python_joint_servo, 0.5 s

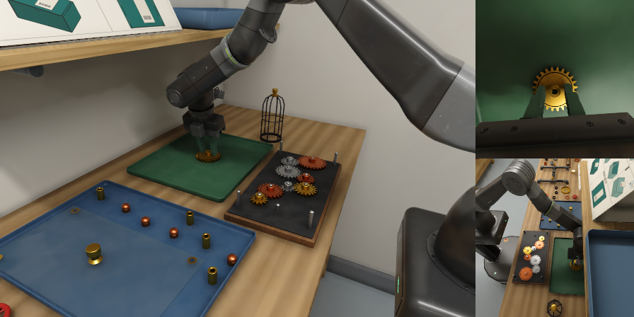R joints 10 67 58 -17 54 90, 696 -233 31, 0 -24 -97, -100 0 0, 30. Torso joints 465. Camera 263 483 428, 38 -81 -45, -90 -44 4
arm.servo_j([0.180, 1.170, 1.008, -0.300, 0.936, 1.566])
arm.gripper.move(0.030)
torso.move(0.465)

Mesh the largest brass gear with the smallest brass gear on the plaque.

arm.servo_j([0.181, 1.174, 1.007, -0.301, 0.933, 1.566])
arm.gripper.move(0.000)
